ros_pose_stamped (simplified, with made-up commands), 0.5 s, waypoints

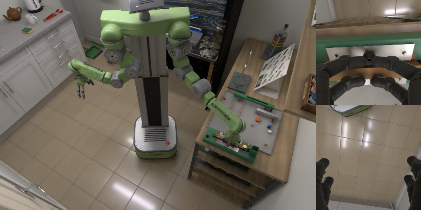R 21 -514 143, 0 0 -100, 95 -31 0, 126, tips 18 -74 147, 18 74 147, -18 74 147, -18 -74 147. L 482 523 71, -8 7 -99, -59 -81 -1, 6, tips 19 11 129, 18 -11 129, -18 -12 130, -18 12 130. Base. Camera 1136 76 1341, -62 -2 -79, 2 100 -4
right_pose: {position: {x: 0.0212, y: -0.5144, z: 0.1428}, orientation: {x: -0.809, y: -0.588, z: -0.001, w: 0.000}}
right_gripper: {position: 0.1261}
right_thumb: {thumb_x: 0.0184, thumb_y: -0.0739, thumb_z: 0.1467}
right_index: {index_x: 0.0184, index_y: 0.0737, index_z: 0.1467}
right_middle: {middle_x: -0.0184, middle_y: 0.0737, middle_z: 0.1467}
right_ring: {ring_x: -0.0184, ring_y: -0.0737, ring_z: 0.1467}
left_pose: {position: {x: 0.4820, y: 0.5228, z: 0.0708}, orientation: {x: -0.950, y: 0.308, z: 0.050, w: 0.021}}
left_gripper: {position: 0.0064}
left_thumb: {thumb_x: 0.0189, thumb_y: 0.0113, thumb_z: 0.1288}
left_index: {index_x: 0.0184, index_y: -0.0111, index_z: 0.1289}
left_middle: {middle_x: -0.0184, middle_y: -0.0121, middle_z: 0.1303}
left_ring: {ring_x: -0.0184, ring_y: 0.0121, ring_z: 0.1302}
base: {forward: 0.0000, left: 0.0000, turn_left: 0.000}

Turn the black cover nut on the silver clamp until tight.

right_pose: {position: {x: 0.0213, y: -0.5143, z: 0.1430}, orientation: {x: -0.809, y: -0.588, z: -0.001, w: 0.000}}
right_ring: {ring_x: -0.0184, ring_y: -0.0736, ring_z: 0.1467}
left_pose: {position: {x: 0.4999, y: 0.5286, z: 0.0644}, orientation: {x: -0.607, y: 0.793, z: 0.036, w: 0.049}}
left_gripper: {position: 0.0142}
left_thumb: {thumb_x: 0.0189, thumb_y: 0.0147, thumb_z: 0.1330}
left_index: {index_x: 0.0184, index_y: -0.0146, index_z: 0.1327}
left_middle: {middle_x: -0.0184, middle_y: -0.0123, middle_z: 0.1304}
left_ring: {ring_x: -0.0184, ring_y: 0.0123, ring_z: 0.1303}
base: {forward: 0.0001, left: -0.0001, turn_left: 0.000}
